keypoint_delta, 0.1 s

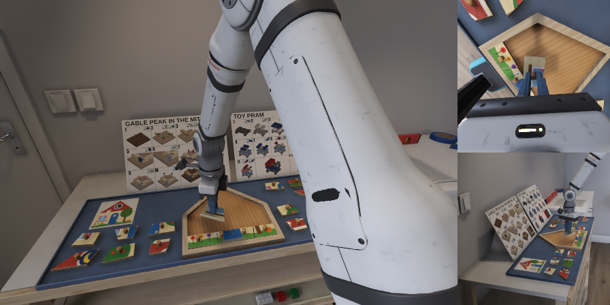R -51 458 509, 1 100 1, 16 -1 99, 12. Camera 548, 0 47 89, 100 1 0

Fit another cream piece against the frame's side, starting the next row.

R465502480509500512490501488
